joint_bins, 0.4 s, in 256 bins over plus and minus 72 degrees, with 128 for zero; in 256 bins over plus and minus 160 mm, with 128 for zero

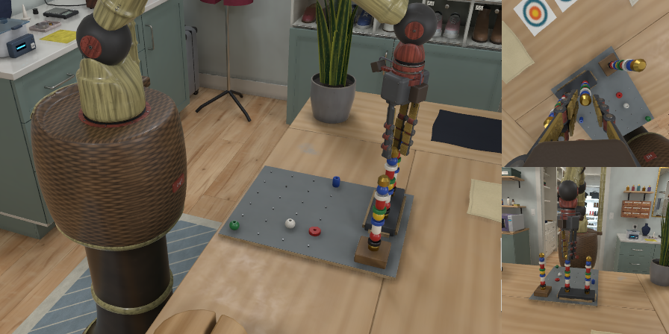R joints -3 33 22 67 0 59 37, 734 43 232, -1 0 -100, -55 -84 0, 32. Torso joints 378. Base. Camera 800 -1042 833, -30 79 -53, 94 35 0

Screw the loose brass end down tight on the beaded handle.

128 128 128 128 128 128 44 61 128 128 128 128
